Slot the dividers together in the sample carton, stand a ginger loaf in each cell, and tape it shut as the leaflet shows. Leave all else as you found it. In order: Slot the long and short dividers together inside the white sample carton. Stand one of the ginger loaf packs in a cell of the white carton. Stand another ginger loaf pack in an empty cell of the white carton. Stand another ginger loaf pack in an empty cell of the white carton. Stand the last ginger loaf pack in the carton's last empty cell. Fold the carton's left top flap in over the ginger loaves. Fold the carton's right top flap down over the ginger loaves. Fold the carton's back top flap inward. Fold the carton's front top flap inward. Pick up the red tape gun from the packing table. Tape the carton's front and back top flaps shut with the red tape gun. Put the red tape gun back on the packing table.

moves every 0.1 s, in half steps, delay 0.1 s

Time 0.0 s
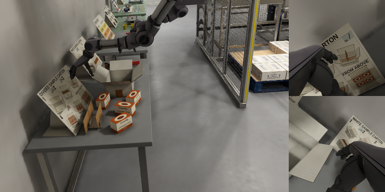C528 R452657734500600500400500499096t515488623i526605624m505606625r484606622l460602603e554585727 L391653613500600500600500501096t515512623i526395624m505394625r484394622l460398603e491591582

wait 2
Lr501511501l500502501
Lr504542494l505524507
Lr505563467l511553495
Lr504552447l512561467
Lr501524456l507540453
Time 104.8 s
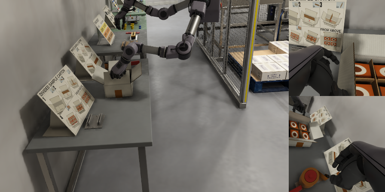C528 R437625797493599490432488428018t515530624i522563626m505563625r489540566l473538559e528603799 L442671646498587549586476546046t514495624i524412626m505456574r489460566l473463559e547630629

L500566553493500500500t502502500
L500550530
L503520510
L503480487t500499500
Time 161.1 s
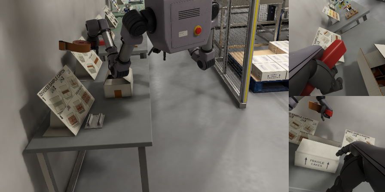C528 R507658695463588471408469523071t515488623i526605624m505544575r489540566l473537559e583653639 L407634666500600500530500405000t514467621i520469578m505466577r490472574l475471570e450642599

hold
hold
hold
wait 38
L509460494500502497500
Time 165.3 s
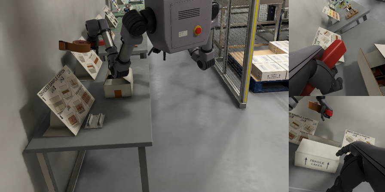C528 R507658695463588471408469523071t515488623i526605624m505544575r489540566l473537559e583653639 L407634666500600500530500405000t514467621i520469578m505466577r490472574l475471570e450642599

L524428485503506490500
L545440471510512477500
L568468457515520464500
L584492446518524456500
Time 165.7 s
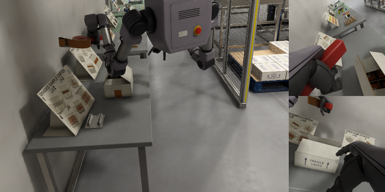C528 R507658695463588471408469523071t515488623i526605624m505544575r489540566l473537559e583653639 L413624664509599506526503403000t514467621i520469578m505466577r490472574l475471570e444640597

L595500442520526450500
L601502441520526447500
L598502441520526447500
L599502442521526446500
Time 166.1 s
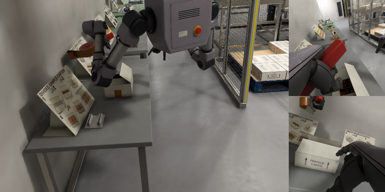C528 R507658694463588471408469523071t515488623i526605624m505544575r489540566l473537559e583653639 L434623653543589515510512401000t514467621i520469578m505466577r490472574l475471570e428638561

L598502444522526449500
L597504446522524449500
L598506447522524449500
L596506447520524450500
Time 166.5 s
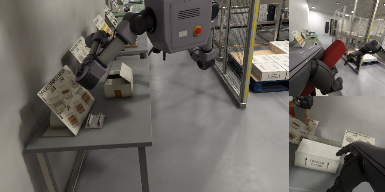C528 R507658695463588471408469523071t515488623i526605624m505544575r489540566l473537559e583653639 L458623640576562516498527404000t514467621i520469578m505466577r490472574l475471570e420623530

L597506448522524451500
L602508449523526450500
L603508448522526451500
L598510451520524455500
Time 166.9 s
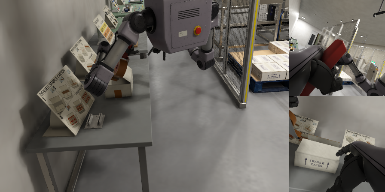C528 R507658694463588471408469523071t515488623i526605624m505544575r489540566l473537559e583653639 L480624629596527509495545411000t514467621i520469578m505466577r490473574l475471570e435633523

L590518455519522459500
L575536464517520465500
L559556472512516474500
L532580484507510488500
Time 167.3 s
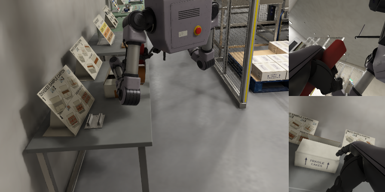C528 R507658694463588471408469523071t515488623i526605624m505544575r489540566l473537559e583653639 L500627619600493495500559419000t514467621i520469578m505466577r490473574l475471570e473648525

L510596493
L498564499
hold
hold
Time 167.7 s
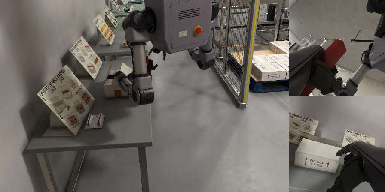C528 R507658695463588471408469523071t515488623i526605624m505544575r489540566l473537559e583653639 L504644617599486490501561421000t514467621i520469578m505466577r490473574l475471570e485651530

hold
hold
L500500500503500502500
R500496500 L500496500
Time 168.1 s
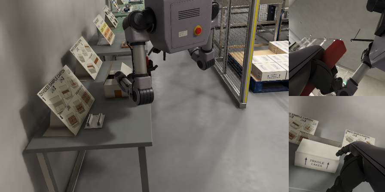C528 R507658694463588471408469523071t515488623i526605624m505544575r489540566l473537559e583653639 L504644617599488490500562422000t514467621i520469578m505466577r490473574l475471570e484651530

R500484500e500484500 L502484501e503486502
R500470500e500468500 L500468500e502468501
R499456502e500458500 L500454500e500458500
R500448500e499456504 L500446500e500456497
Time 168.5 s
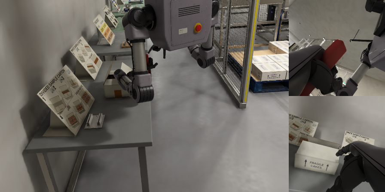C528 R507653695463588471408469523071t515488623i526605624m505544575r489540566l473537559e583650639 L504639617599488490500562422000t514467621i520469578m505466577r490473574l475471570e485648531

R500448500e499456504 L500448500e500456497
R500458500e500460500 L500458500e500460500
R500460500e500458500 L500458500e500460500
R500462500e500460500 L500460500e500460500
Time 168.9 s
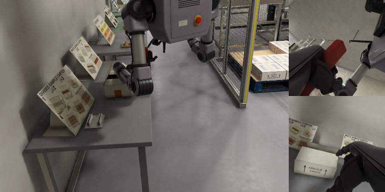C528 R507643695463588471408469523071t515488623i526605624m505544575r489540566l473537559e583641640 L504629617599488490500562422000t514467621i520469578m505466577r490473574l475471570e484638530

R500460500e500458500 L500458500e500458500
R500462500e498458499 L500462500e500458503
R500470500e499460494 L500470500e502460504
R500484500e501474496 L500482500e500474503
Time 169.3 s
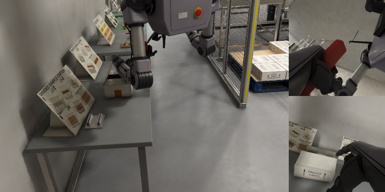C528 R507634695463588471408469523071t515488623i526605624m505544575r489540566l473537559e583632640 L504620617599488490500562422000t514467621i520469578m505466577r490473574l475471570e485629530

hold
hold
hold
hold
hold
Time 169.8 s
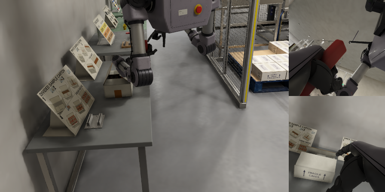C528 R507633694463588471408469523071t515488623i526605624m505544575r489540566l473537559e583628639 L504619617599488490500562422000t514467621i520469578m505466577r490473574l475471570e485626531

B500502500
B502509499
B506522497
B510535495
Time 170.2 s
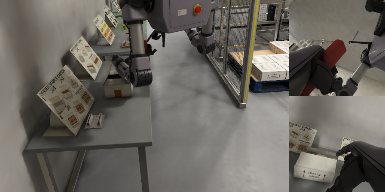C528 R506633694463588471408469523071t515488623i526605624m505544575r489540566l473537559e582628638 L502619616599487490500562422000t514467621i520469578m505466577r490473574l475471570e483626530

B513546494
B515554493
B515557493
B516559493
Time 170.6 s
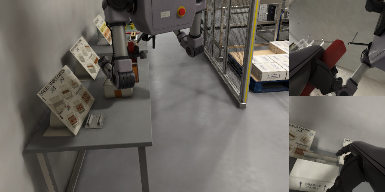C528 R486633689462588472408469525071t515488623i526605624m505544575r489540566l473537559e564628633 L481619612598488488498562422000t514467621i520469578m505466577r490473574l475471570e464626527

B515556493
B513548493
B511539495
B508529496
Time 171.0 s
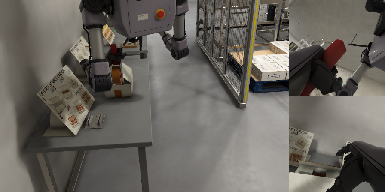C528 R465633684462588472409469527071t515488623i526605624m505544575r489540566l473537559e541628626 L458619607598488486496562422000t514467621i520469578m505466577r490473574l475471570e438626522

B504515498
hold
hold
hold
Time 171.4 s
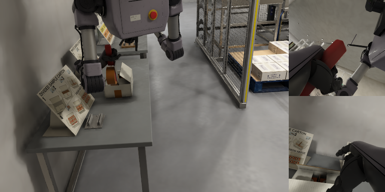C528 R460633683462588473409469527071t515488623i526605624m505544575r489540566l473537559e533628624 L453619606598488485496562422000t514467621i520469578m505466577r490473574l475471570e429626520

hold
hold
hold
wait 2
R496532469500488500500 L500546500
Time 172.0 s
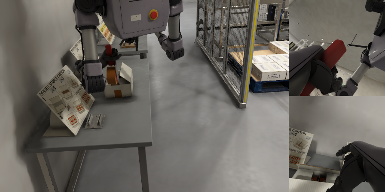C528 R460633683462588473409469527071t515488623i526605624m505544575r489540566l473537559e533628624 L453619606598488485496562422000t514467621i520469578m505466577r490473574l475471570e430626521

R493564437500478500500 L500588500
R491578423500474500500 L500566497
R491576426500472500500 L498522499
R492572428498472499500
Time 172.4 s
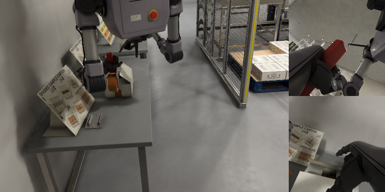C528 R459645672466588468406469515071t515488623i526605624m505544575r489540566l473537559e530631615 L453631605598487485497562422000t514467621i520469578m505466577r490473574l475471570e431627524

R491568433498474499500
R496544456500484500500
hold
R502500501
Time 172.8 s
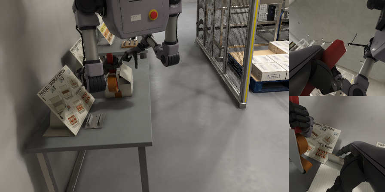C528 R457658658471588462405469499071t515488623i526605624m505544575r489540566l473537559e524632606 L453632605598488485496562422000t514467621i520469578m505466577r490473574l475471570e430627524

hold
hold
hold
hold
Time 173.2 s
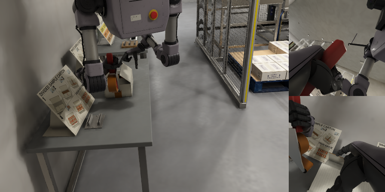C528 R458658659472588462405469498071t515488623i526605624m505544575r489540566l473537559e524632606 L453632606598488485496562422000t514467621i520469578m505466577r490473574l475471570e430627524

L502500501
hold
hold
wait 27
R475500536498500489500 L501520518503500500500
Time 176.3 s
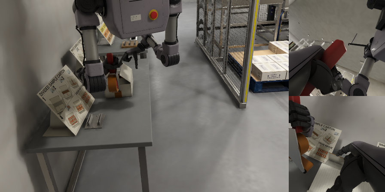C528 R457658659472588462405469498071t515488623i526605624m505544575r489540566l473537559e524632606 L453632606598488485496562422000t514467621i520469578m505466577r490473574l475471570e431627524

R450500575499500479500 L502540534504498498500
R436496597501500476500 L499528532
R441498591502500474500
R442502582501500473500 L501502496
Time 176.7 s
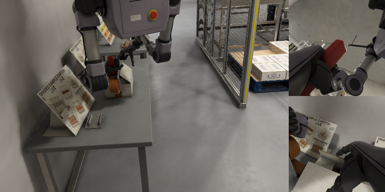C528 R449658672482591462402480499071t515488623i526605624m505544575r489540566l473537559e510628619 L453637611598486486498564423000t514467621i520469578m505466577r490473574l475471570e431629531

R442502582502500474500
R451508574503500480500
R463520558502500484500
R481540531503502490500
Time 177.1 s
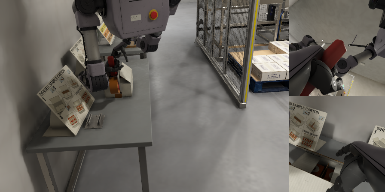C528 R438659689499592461400498498071t515488623i526605624m505544575r489540566l473537559e494617637 L453637610598486486498564423000t514467621i520469578m505466577r490473574l475471570e431629531

R492552511
R497538500
L500498500
R500500503
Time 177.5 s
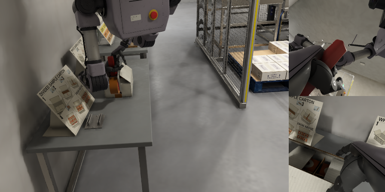C528 R435668693503592461400503499072t515488623i526605624m505544575r489540566l473537559e491612643 L453637610598486486498564423000t514467621i520469578m505466577r490473574l475471570e431629531

hold
R501502498
hold
Rt500506501i500495501
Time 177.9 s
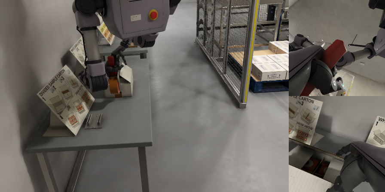C528 R435668693503593462400503499072t515488623i526605624m505544575r489540566l473537559e491613643 L453637610598486486498564423000t514467621i520469578m505466577r490473574l475471570e431629531

R500504500t500509501 L500500503
R500508500t500511501
R502508501t500511501i500498501 L499500504
R500510500t500511500 L499500504
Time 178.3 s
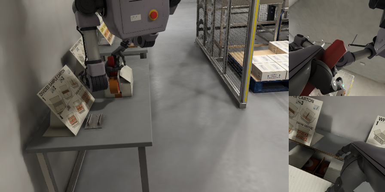C528 R435669693503593462400503499061t515496624i526601625m505544575r489540566l473537559e491613643 L453637611598486486498564423000t514467621i520469578m505466577r490473574l475471570e431629532

R500510500i500497501 L501500506
R501510498t500506501i499489502m500500499r500500499 L501500506
R500510500t499503501m500500498r500500498l500501499 L499500504
R500512500t499506500i499488501m500500497r500500498l500501498 L499500504
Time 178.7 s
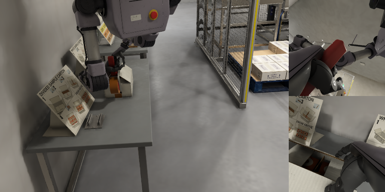C528 R436670693503593462400503499051t516506624i525600626m505544574r489540566l473537559e491612643 L453638612598486486498564423000t514467621i520469578m505466577r490473574l475471570e431630533

R501514498 L499500504
R503512500t500505500i500495500r500500499 L501500506
R502510501t500505500i500496500m500500499l500500499 L501500506
R500512500t500505500i500495500 L501500506
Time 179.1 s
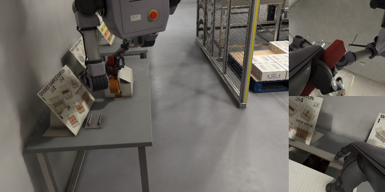C528 R435672693503592462400503499042t515510625i525591626m505544571r489540564l473538558e491612643 L453638613598486486498564423000t514467621i520469578m505466577r490473574l475471570e431630534

R501514498i500495500
R501514498i500494500 L499500504
R503524500t500503500i500495500 L499500504
R503534500t500505500i499493500r500501499 L501500506
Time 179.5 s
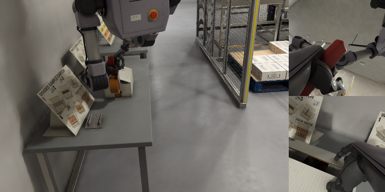C528 R435674693503593462400503499037t515513625i524587626m505544571r489540563l473538557e491612644 L453638614598486486498564423000t514467621i520469578m505466577r490473574l475471570e431630535

R503542500t500506499i500492499m500500499 L502500504
R504546498t499506499i499491499r500501499l500500499 L502498504
R504534498t499506499i499489499m500500498r500500498l500500498 L499498512
Rt498507499i499488499m500500497r500500497 L499498522
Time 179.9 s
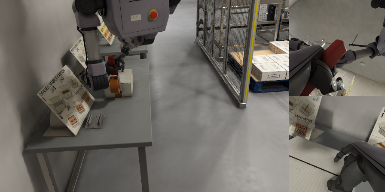C528 R435681694503592462400502499030t517517624i524581625m505544570r489541562l473538557e490609647 L453638615598486486498564423000t514467621i520469578m505466577r490473574l475471570e432630536

Rt497506499i499490499m500500497l500500498 L500498523
Rt497504500i500494500m500500497r500501497l500501498 L502498524
Rt497501500i500497500m500500497l500501498 L501498526
Rt497500500i500499500 L499496527
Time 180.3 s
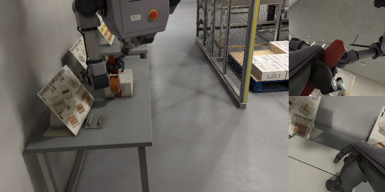C528 R435681694503592462400503499030t519516624i523578625m505544567r488541559l473538554e490608648 L453639620598486486498563422000t514467621i520469578m505466577r490473574l475472569e432631540

Rt497499500i500501500m500501500 L501496518
Rt496498500m500500502r500499502l500500501
Rt496497501m500500504r500499503l500500502
Ri500502501m500499504r500499503l500499503
